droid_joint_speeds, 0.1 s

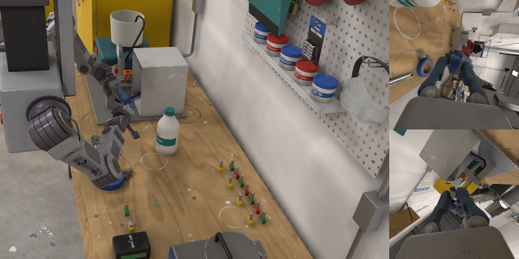R joints 34 -7 101 76 -8 17 154, 351 250 213, 47 87 -17, -53 12 -84, 10. L joints 117 71 -2 97 -46 -45 152, 342 294 225, 38 -88 -28, -11 -34 93, 27. Torso joints 681. Camera 16 -1242 1176, 32 76 -56, 94 -31 11

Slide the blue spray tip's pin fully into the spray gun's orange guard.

[0.00, 0.00, 0.00, 0.00, 0.00, 0.00, 0.00, 1.00, -0.01, 0.00, 0.01, 0.00, 0.00, 0.00, 0.00, 1.00, 0.000]
